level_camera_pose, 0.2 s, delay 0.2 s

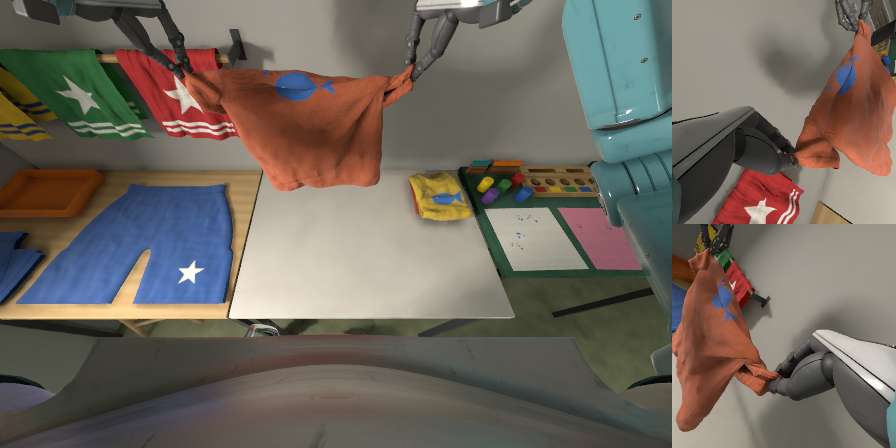R 138 187 454, -14 97 22, -55 -26 80, 0, tips 16 37 125, 22 51 126, 7 51 126. L -278 187 457, 15 97 20, -56 25 -79, 0, tips 16 -37 125, 21 -52 126, 4 -48 125. Base. Head 0 57. Camera 1497, 0 84 54, 100 0 0
R535547363486597522445474580000t500500500i500500500m500500500 L431547364515597520444525421000t500500500i500500500m500500500 B500500500 E500500

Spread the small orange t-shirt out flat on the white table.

R535547363485597522445474579000t504537482i496474487m498487492 L431547364515597521444525421000t504463481i498524488m501511494 B500499500 E499500
